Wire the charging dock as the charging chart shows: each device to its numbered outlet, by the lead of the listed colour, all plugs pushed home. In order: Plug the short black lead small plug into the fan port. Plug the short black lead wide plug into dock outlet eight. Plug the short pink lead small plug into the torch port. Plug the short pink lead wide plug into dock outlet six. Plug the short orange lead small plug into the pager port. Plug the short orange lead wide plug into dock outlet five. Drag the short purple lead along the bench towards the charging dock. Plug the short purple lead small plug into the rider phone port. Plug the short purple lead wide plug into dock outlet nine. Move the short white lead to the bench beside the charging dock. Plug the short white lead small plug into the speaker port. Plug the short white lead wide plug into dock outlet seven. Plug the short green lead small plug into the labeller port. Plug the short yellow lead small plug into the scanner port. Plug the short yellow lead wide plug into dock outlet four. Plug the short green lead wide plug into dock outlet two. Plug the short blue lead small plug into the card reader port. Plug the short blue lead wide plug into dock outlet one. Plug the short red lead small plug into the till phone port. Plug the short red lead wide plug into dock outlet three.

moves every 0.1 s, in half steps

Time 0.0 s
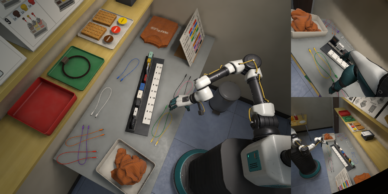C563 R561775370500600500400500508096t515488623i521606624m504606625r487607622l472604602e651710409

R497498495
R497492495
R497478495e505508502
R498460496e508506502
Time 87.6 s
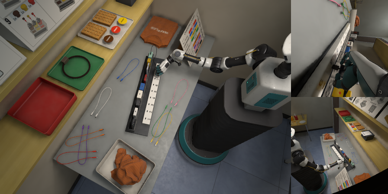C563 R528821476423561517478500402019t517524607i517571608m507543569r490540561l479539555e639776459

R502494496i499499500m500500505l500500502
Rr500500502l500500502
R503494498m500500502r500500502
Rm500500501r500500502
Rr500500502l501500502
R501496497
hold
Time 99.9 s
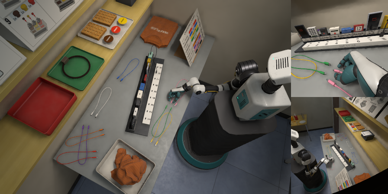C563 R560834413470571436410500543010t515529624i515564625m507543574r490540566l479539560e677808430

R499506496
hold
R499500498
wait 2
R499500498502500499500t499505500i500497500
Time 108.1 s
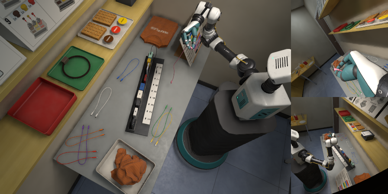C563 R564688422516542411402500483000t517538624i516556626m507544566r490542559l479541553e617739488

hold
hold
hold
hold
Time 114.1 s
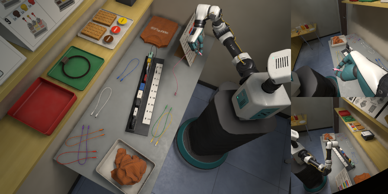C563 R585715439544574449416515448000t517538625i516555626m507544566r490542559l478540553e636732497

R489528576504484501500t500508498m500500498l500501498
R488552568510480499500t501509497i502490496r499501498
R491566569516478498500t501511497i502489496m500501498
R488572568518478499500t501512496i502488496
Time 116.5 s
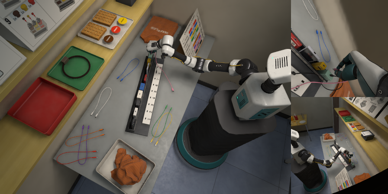C563 R517787495504591540401499512000t517538625i516555626m507545563r490543556l478541551e607778459

R472558481540514503500
R488534487525506501500
R497512490
R501496498503500503500t501511496i502490496m500500499
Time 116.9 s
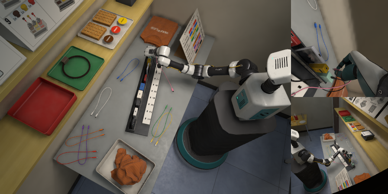C563 R515793493506585553401497515000t517538625i516555626m507545563r490543556l478541551e605784448

Rt500507498i501493498
Rt500506498i501494498m500499501r500500501l501500501
R501494496m500499503r500499502
Rl501499502
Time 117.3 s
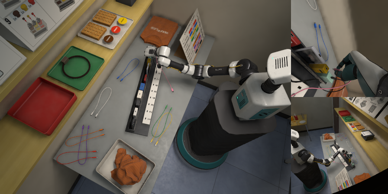C563 R514793493505585553401496515000t517538625i516556626m507544565r490542558l478541552e606785448

Rm500500502r500499502
hold
hold
hold
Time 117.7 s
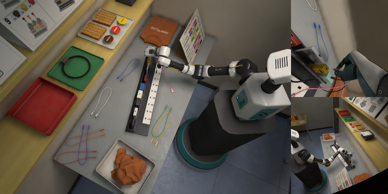C563 R514793493505585553401496515000t517538625i516556626m507544566r490541559l479540553e606785448

R502494499
hold
hold
R504496499
hold
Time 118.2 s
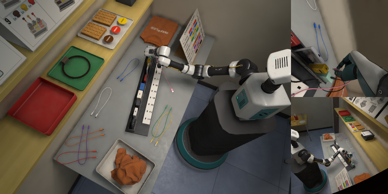C563 R514793493505585553401496515000t517538625i516556626m507544566r490541559l479540553e606785448

hold
R501512496503502497500t501510497i502490497
R500526492505502494500t501511496i502489496m500500499r500501498l500501499
R499532490505502494500i502488496m500500498l500501498
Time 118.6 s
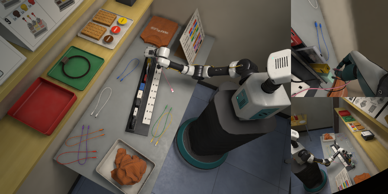C563 R514796493507584554401498516000t517538625i516555626m507544566r490542559l479541553e605785447

R502524493505502496500r500501498
R503512497m500500498r500501498
hold
R502494499
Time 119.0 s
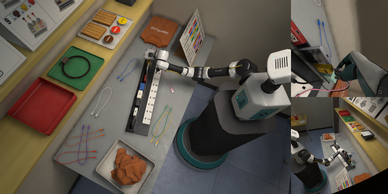C563 R514799492509582556401499517000t517538625i516555626m507545563r490543556l478541551e606786445

hold
R501496498
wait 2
R502498499494494502500
R502500501489488505500
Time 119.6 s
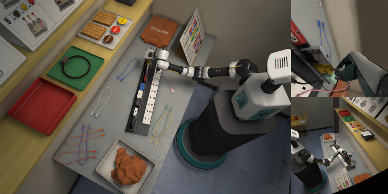C563 R514800492507584554401499514000t517538625i516555626m507545563r490543556l478541551e606786445

R502502501491490505500
R504502499
R502500499502498499500
R502500499508500498500
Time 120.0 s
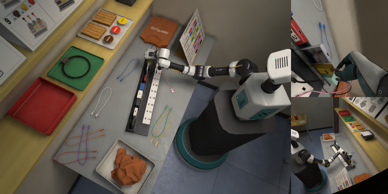C563 R514800493504585553401498511000t517538624i516555626m507545563r490543556l478541551e608787448

R501502498518500497500
R502504491527500494500
R503508489535500492500
R501510487533500493500t501514496i502487495
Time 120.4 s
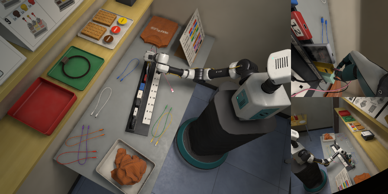C563 R514801492507573568401500511000t517538624i516555626m507545563r490543556l478541551e607789443

R501508489524500495500t502516495i503484494
Rt502518493i503482492
Rt503520492i503480491
Rt503522491i504477489
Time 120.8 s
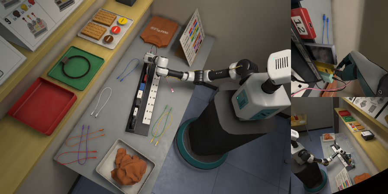C563 R514801492508568573401500511000t517539624i518555626m507545563r490543556l478541551e607790439

Rt504523491
R504504499t503522491i502476488
hold
hold
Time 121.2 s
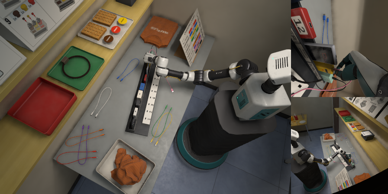C563 R514801492508568573401500511000t517539625i516555625m507544563r490543556l478541551e607790439

hold
R503504497507502502500
R504504493516506506500
R505506490521508508500
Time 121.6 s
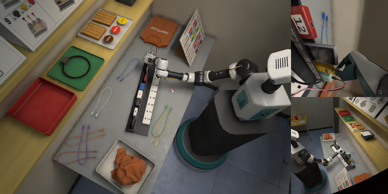C563 R514801491508563577401497513000t516539625i516555625m507544563r490543556l478541551e608791438

R506506492521508508500
R505508494515508510500
R505512496507506510500
R506514498503504510500
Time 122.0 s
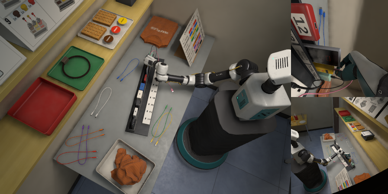C563 R514802490507556582402488517000t516539624i516555626m507544563r490543556l478541551e610794435

R506514500501504510500
R506514500500504508500
R506514500500504506500
hold
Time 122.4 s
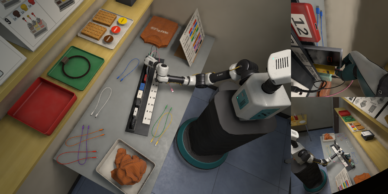C563 R515803490506556583403482519000t515540624i516555626m507544563r490543556l478541551e611795435

R504512499
Rt506522491i504476489
hold
hold
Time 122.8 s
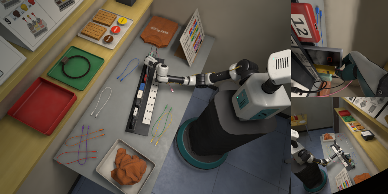C563 R515803490506556583404482519000t515540624i517556626m507544563r490543556l478541551e611795435

hold
hold
Rt507520491i503475488
R506508498
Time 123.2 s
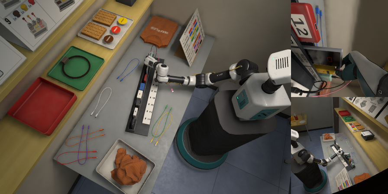C563 R514803490506556583404482519000t515540624i517556626m507544563r490543556l478541551e611795435

R506502498
R504498499
R504494499
R504494499
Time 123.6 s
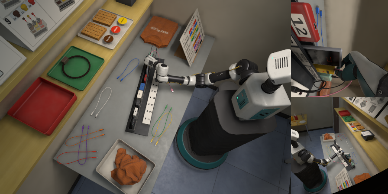C563 R515803491506556582403483519000t517540624i516555626m507544563r490543556l478541551e611795435

hold
Rt506518493i504480491l500501499
Rt504511496i502486495m500501499
Rt503509497i502488496
